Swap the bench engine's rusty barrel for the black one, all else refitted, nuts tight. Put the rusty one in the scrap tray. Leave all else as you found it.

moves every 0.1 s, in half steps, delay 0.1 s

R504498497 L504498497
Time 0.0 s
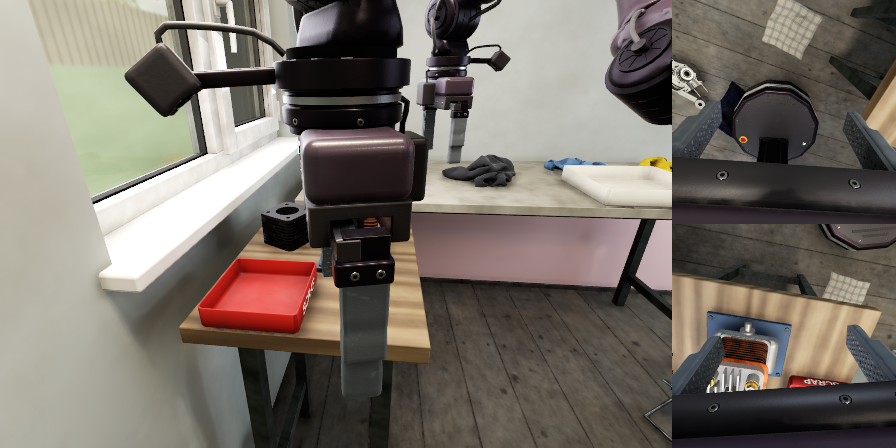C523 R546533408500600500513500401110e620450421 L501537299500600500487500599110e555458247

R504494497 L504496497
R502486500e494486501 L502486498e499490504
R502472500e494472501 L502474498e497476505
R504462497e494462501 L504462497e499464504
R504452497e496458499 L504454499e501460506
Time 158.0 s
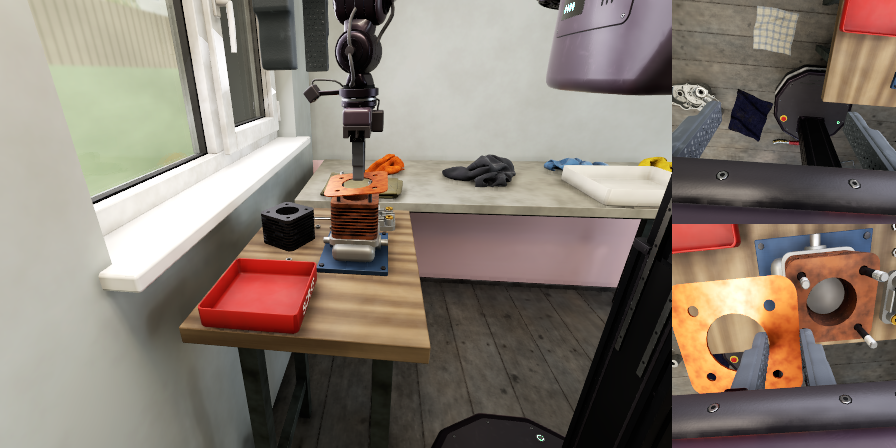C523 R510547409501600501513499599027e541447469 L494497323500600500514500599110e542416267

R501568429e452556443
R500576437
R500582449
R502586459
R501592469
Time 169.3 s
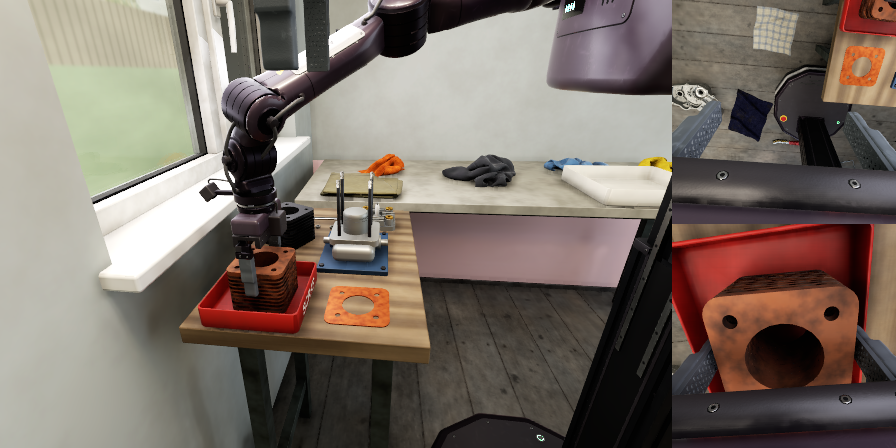C523 R465581385500600500517500599110e527477414 L494497323500600500514500599110e542416267

R507466503e494472515
R507452503
R505446507500502500500
R505448521500504500500
R505456544500508500500
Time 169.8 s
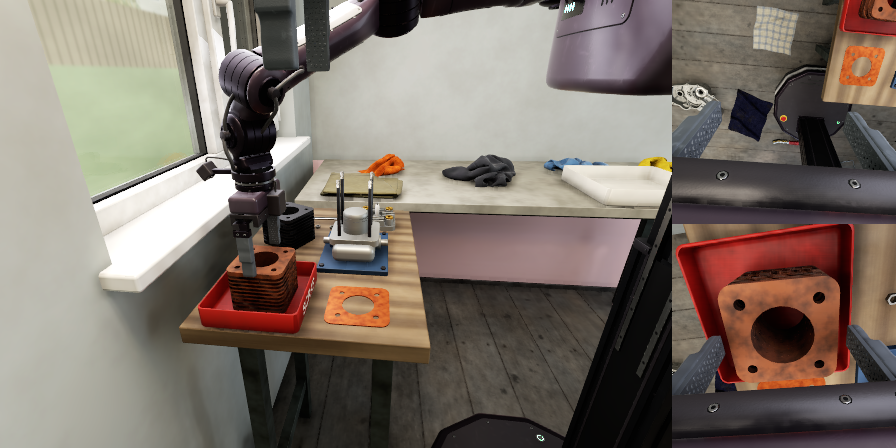C523 R466568388500600500519500598110e524467422 L494497323500600500514500599110e542416266

R505470568500514500500
R504482590500518500500
R504490599498520500500
R504496599498520500500
R504500599500520498500
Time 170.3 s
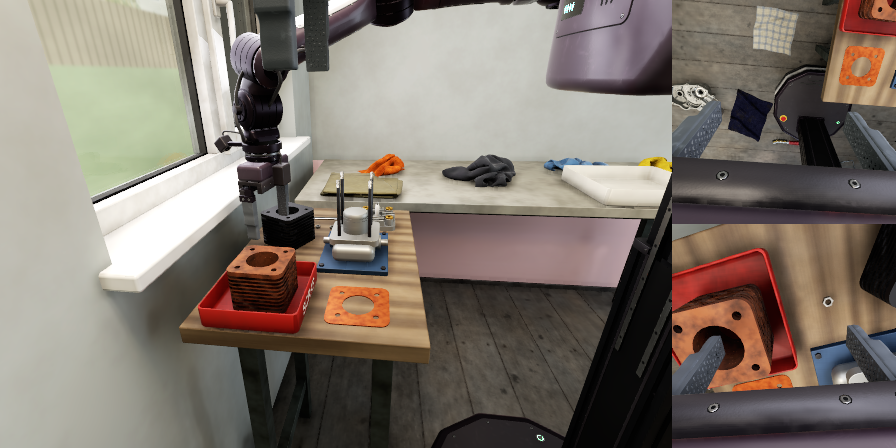C523 R466565413499600500536501593110e526463442 L494497323500600500514500599110e542416266

R503502597500518500500
R505506596500518500500
R506508598500520500500
R504508599500520500500
R502508591500518500500
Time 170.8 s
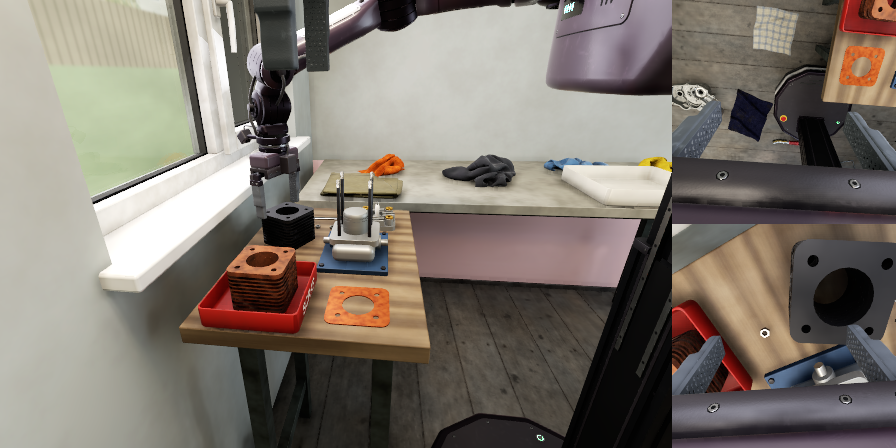C523 R466567437500600500551501586110e531464455 L494497323500600500514500599110e542416266

R503508572500514500500
R504504550502510500500
R504500524502506500500
R503500506
hold
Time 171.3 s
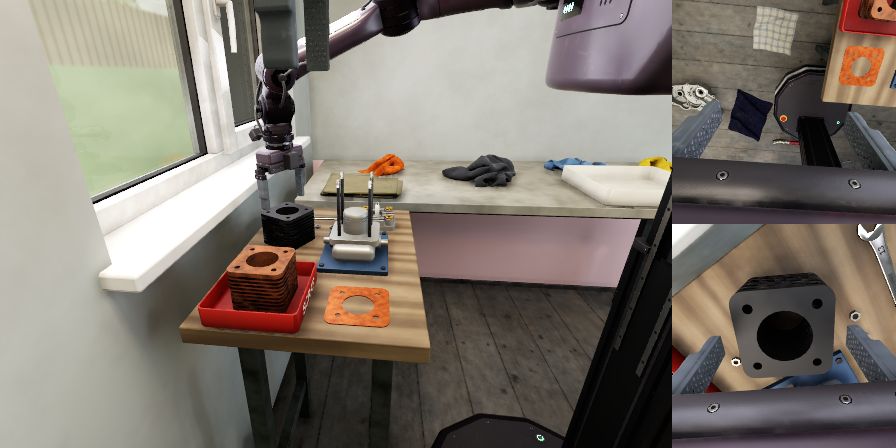C523 R466569449500600500558500581110e533466458 L494497323500600500514500599110e542416266

hold
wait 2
R504498497
R503498495
Re492496487
hold
